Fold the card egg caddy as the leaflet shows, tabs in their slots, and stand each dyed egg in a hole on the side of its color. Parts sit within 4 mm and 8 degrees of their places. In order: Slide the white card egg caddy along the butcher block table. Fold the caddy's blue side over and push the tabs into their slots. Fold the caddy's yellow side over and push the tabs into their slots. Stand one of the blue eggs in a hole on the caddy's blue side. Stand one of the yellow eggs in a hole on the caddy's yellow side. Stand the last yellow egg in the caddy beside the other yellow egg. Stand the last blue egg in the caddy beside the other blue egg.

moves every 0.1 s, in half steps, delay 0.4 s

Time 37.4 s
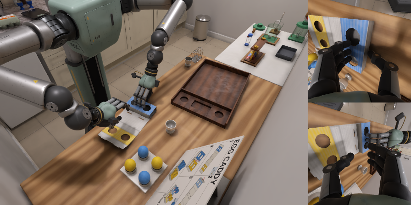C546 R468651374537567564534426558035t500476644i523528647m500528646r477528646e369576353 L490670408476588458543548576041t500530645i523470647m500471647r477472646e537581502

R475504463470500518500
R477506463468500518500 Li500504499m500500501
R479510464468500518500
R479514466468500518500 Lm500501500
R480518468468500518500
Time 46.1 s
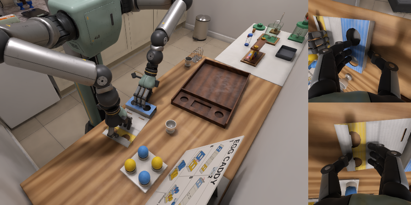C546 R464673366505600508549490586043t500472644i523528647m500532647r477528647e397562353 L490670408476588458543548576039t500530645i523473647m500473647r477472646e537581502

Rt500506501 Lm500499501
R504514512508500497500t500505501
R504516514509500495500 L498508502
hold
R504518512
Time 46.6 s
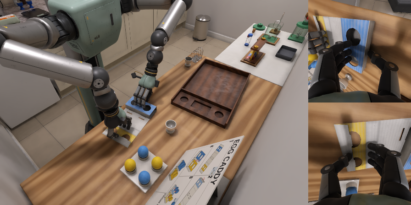C546 R464673366507599511549487586039t500472644i523528647m500529647r477528647e396563353 L490670408476588458543548576039t500530645i523472647m500472647r477472646e537581502

hold
Li500498500
Lm500499500
R501516510
R501504508515498492500
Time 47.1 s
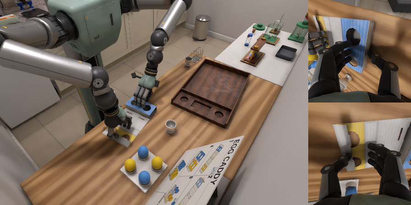C546 R464673367507599512550486586041t500470645i523528647m500529647r477528647e395563353 L490670408476588458543548576040t500530645i523472647m500472647r477472646e537581502

R498488502523498489500 Lm500499501
R490472489528500484500t500507500
R483460478532502482500
R478468471532500480500t500501500 L496506501502500498500i500500501
R477482467532500480500t500499500
R479500466532500482500t500497500 Lm500501501
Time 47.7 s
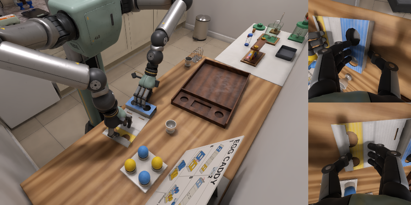C546 R465672367510598518548479585038t500473645i523528647m500529647r477528647e392564353 L490670408476588458543548576041t500530645i523471646m500471646r477472646e537581502

R484516472530500484500t500495500
R494528489528500484500t500495500 L501508504i500501500
R508530513522500487500
R522520543513500492500e518508496 Lm500502500
R535506566505500495500e524488499 Li500502500
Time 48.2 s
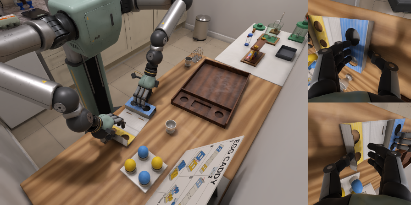C546 R460666360527585546542447574036t500476645i523528647m500529647r477528647e374573352 L489670408476588458544548576041t500530645i523471647m500471647r477472646e537581501

R535500564502500498500
R527498551t500498500
R519492538496500503500
R516484532491500505500 Lm500503500
R517478534481500511500 Li500502500m500502500
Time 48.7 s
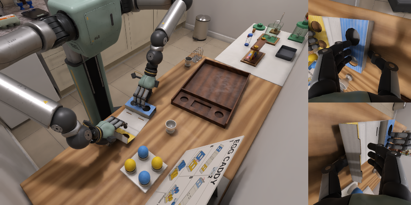C546 R464671366534572560536431563039t500472645i523528647m500529647r477528647e376577351 L489670408476588458544548576041t500530645i523471647m500471647r477472646e537581502

R514474530478500513500t500505500
R501472506483498508500t500508500
R483472476t500510499 Li500499501m500499501
R467458448506500497500t500510499
R458448431515502492500
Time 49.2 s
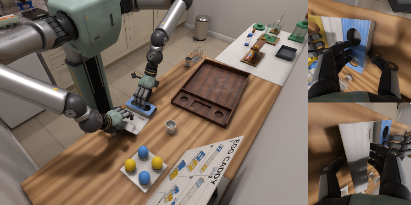C546 R469669375531578554540438568048t500463645i523528647m500529647r477528647e380573351 L490670408476588458544548576039t500530645i523474646m500474646r477472646e537581502

R453464422519500489500t500505499
R453490418519500489500t500501500
R461526433515500492500t500498500 Li500499500
R472552453511500492500t500497500 Lm500499500
R485550476507500495500t500497500 Li500499501
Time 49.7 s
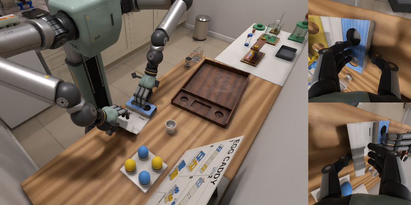C546 R464659367530580552540440569039t500472645i523528647m500529647r477528647e374570353 L490670408476588458544548576039t500530645i523473646m500473646r477472646e537581502

R495536493 Li500499501m500499501
R500516502
R499504504
hold
R498498502500500500500
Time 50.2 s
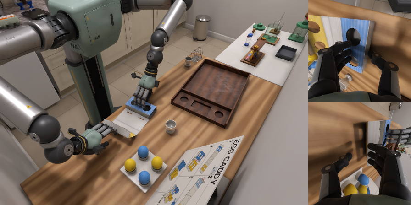C546 R455666351536569562535428560039t500472645i523528647m500529647r477528647e374575352 L490670408476588458544548576040t500530645i523472646m500472646r477472646e537581502

hold
hold
R500502500491500505500
R498506498483500510500
R496508499478500513500
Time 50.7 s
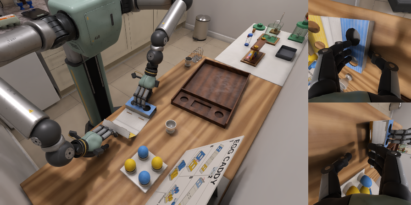C546 R455668351536569562535428560040t500471645i523528647m500529647r477528647e375576351 L490670408476588458544548576041t500530645i523472647m500472647r477472646e537581502

R496510499474500516500
R498508498476500515500
R498506502481500511500
R509502521498500500500 Li500501500m500501500
R522496541515500490500
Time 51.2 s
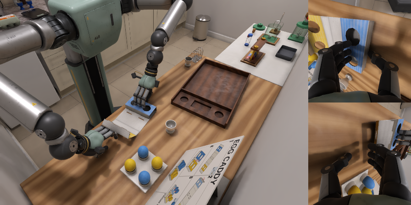C546 R454670350530580552540439569040t500471645i523528647m500529647r477528647e375573352 L490670408476588458544548576041t500530645i523471647m500471647r477472646e537581502

R530494557524500487500
R535490564526500484500
R538484570524500487500 Li500501501
R537476568517500490500
R535486562502500498500e508506497 Lm500501501
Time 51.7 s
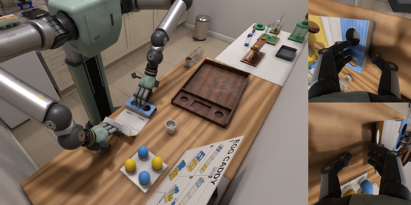C546 R457671355529581551541442570040t500471645i523528647m500528647r477528646e376571352 L490670408476588458544548576040t500530645i523472646m500472646r477472646e537581502

R530498557487500508500e524492497
R524506543478500513500 L499508504
R516508532474500516500m500504501
R511504523476500513500
R508502517481500511500m500503501
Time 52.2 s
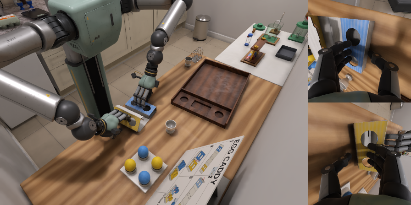C546 R467668372535572560536431562037t500471645i523528647m500525646r477528646e375576351 L490670408476588458544548576040t500530645i523472647m500472647r477472646e537581502

R506502515487500508500
R506500513491500505500
R503500510494500503500m500502500 Li500501500m500501500
hold
hold
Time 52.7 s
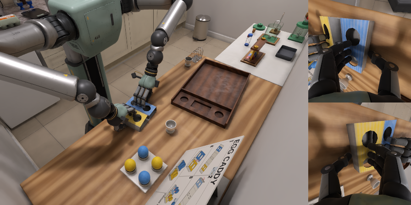C546 R471669379525586544543449575040t500471645i523528647m500528647r477528646e384569351 L490670408476588458544548576041t500530645i523472647m500472647r477472646e537581502

R498502500
R498504500
R498504500m500499500
R500504500
R500506502m500497500
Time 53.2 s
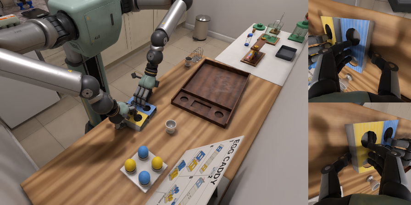C546 R471669380524588541544453576041t500471645i523528647m500529647r477528646e387567352 L490670408476588458544548576040t500530645i523472647m500472647r477472646e537581502

R500508502m500496500 Lm500502500
R498506502 Li500502500
Rm500495500
Rm500494499
Rm500493499
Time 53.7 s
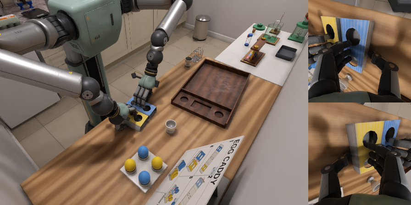C546 R471671380524588541544452576043t500471645i523528647m500531647r477528646e388568352 L490670408476588458544548576041t500530645i523472647m500472647r477472646e537581502

Rm500492499
Rm500491499
hold
R498494500m500490499
R498488500m500490498
Rm500492498
hold
Rm500496499 Lm500502499
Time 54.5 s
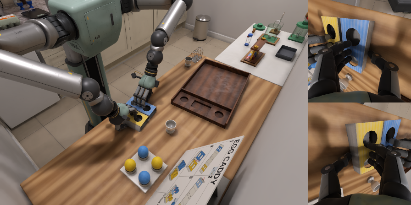C546 R471671380524588541544452576042t500471645i523528647m500531647r477528646e388568351 L490670408476588458544548576040t500530645i523472647m500472647r477472646e537581501

Rm500497500
Rm500498500
Li500502500m500502500
Rm500499500
hold
Rm500500501
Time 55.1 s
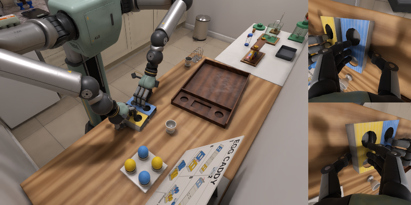C546 R471670379524588541544453576037t500471645i523528647m500525646r477528646e387567352 L490670408476588458544548576040t500530645i523472646m500472646r477472646e537581501

R498498500m500501501
R498500498
R498500498m500501500
R498500498
R498500498
R497500496
R497500496
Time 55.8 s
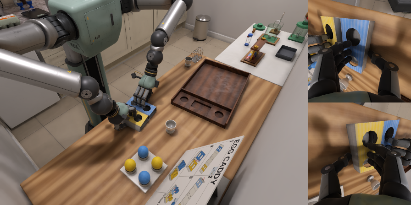C546 R471670379524588541544453576039t500471645i523528647m500527647r477528646e387567352 L490670408476588458544548576040t500530645i523472646m500472646r477472646e537581501

R498500498m500498499
R498500500 Lm500502501
Rm500497499
hold
hold
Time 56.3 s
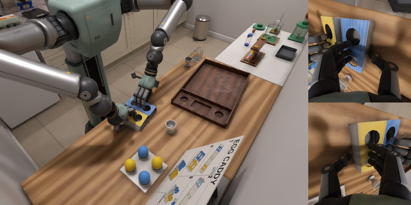C546 R470670378524588541544453576041t500471645i523528647m500529647r477528646e386567352 L490670408476588458544548576040t500530645i523472646m500472646r477472646e537581501

R498500500m500497500
R496500499
R496500499m500496500
R498500498
R498502498r500499500
R497502496
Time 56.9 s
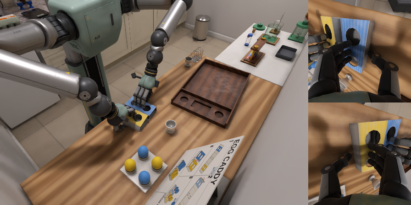C546 R470670377524588541544453576041t500471645i523528647m500529646r477528646e386567352 L490670408476588458544548576040t500530645i523472647m500472647r477472646e537581502

R496502497 Lm500502500
R496502497 Li500502500
R497502496
R497502496i500498499m500495499
R497502496
